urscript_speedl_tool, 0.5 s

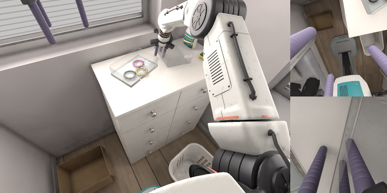R 99 522 814, -7 97 25, 24 -22 95, 44. L -237 175 404, 0 100 0, 88 0 48, 116. Camera 548, 0 76 64, 100 0 0

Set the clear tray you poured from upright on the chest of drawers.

speedl(in_tool([0.003, 0.003, -0.014, 0.00, 0.00, 0.00]), a=5) # right
rq_move(158) # right
speedl(in_tool([0.000, 0.000, 0.000, 0.00, 0.00, 0.00]), a=5) # left
rq_move(0) # left
